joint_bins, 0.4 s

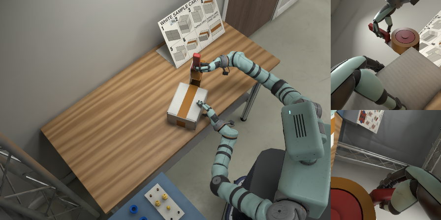R joints 27 50 16 102 120 -45 -91, 610 -348 249, 97 13 -22, 1 85 52, 13, tips 2 25 102, 23 45 104, 7 57 106. L joints 72 -1 -82 71 -26 -80 129, 535 -233 65, 81 -38 -45, -41 19 -89, 78, tips 13 6 105, 18 -85 106, 3 -85 105. Torso joints 164. Base. Camera 387 535 1419, 21 -45 -87, -93 -36 -4

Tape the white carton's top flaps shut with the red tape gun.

132 136 127 130 125 132 139 1 131 129 127 128 127 127 128 127 127 128 128 128 128 128 128 128 199 128 128 128 128 128 128 128 128 128 128 128 128 128
